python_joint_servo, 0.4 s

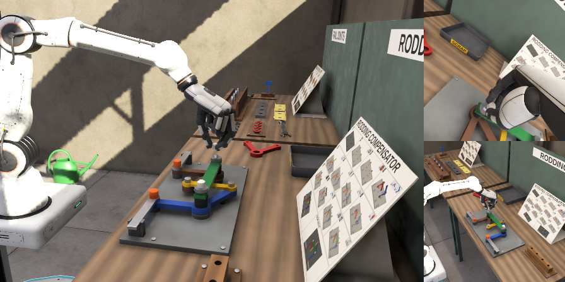R joints -14 5 99 -28 48 12, 657 135 994, 0 0 -100, 100 -4 0, 8, tips 22 52 176, 34 82 178, 9 82 177, -14 61 79, -31 60 72. Torso joints 378. Base. Camera 796 -900 1341, -13 94 -31, 99 15 2
arm.servo_j([-0.251, 0.086, 1.729, -0.488, 0.840, 0.218])
arm.gripper.move(0.008)
arm.move_thumb(0.022, 0.052, 0.176)
arm.move_index(0.034, 0.082, 0.178)
arm.move_middle(0.009, 0.082, 0.177)
arm.move_ring(-0.014, 0.061, 0.079)
arm.move_little(-0.031, 0.060, 0.072)
torso.move(0.378)
base.move(0.000, 0.000, 0.000)

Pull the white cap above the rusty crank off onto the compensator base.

arm.servo_j([-0.232, -0.123, 1.952, -0.470, 0.816, 0.204])
arm.gripper.move(0.000)
arm.move_thumb(0.022, 0.063, 0.173)
arm.move_index(0.032, 0.073, 0.175)
arm.move_middle(0.009, 0.078, 0.175)
arm.move_little(-0.030, 0.059, 0.073)
